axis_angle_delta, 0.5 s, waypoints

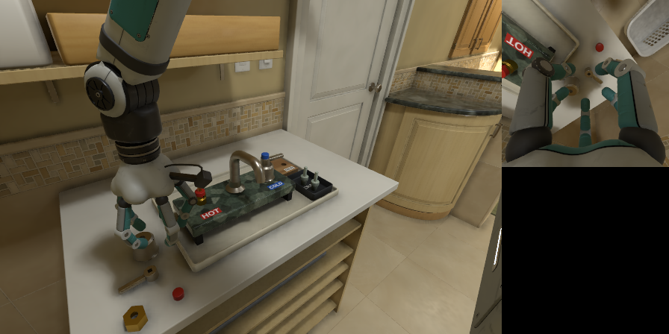R 563 225 142, 0 0 -100, 34 94 0, 60, tips 0 -38 147, 36 -12 147, 22 31 146, -22 31 147, -36 -12 147. Base. Camera 205 346 469, 61 -61 -51, -71 -71 0

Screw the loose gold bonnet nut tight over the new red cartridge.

position: -3.7 9.0 -8.8; rotation: 0.02 0.00 1.00 25.3; gripper: 6.0; thumb: 0.0 0.0 0.0; index: 0.0 0.0 0.0; middle: 0.0 0.0 0.1; ring: 0.0 0.0 0.0; little: 0.0 0.0 0.0
base: 0.0 0.0 0.0
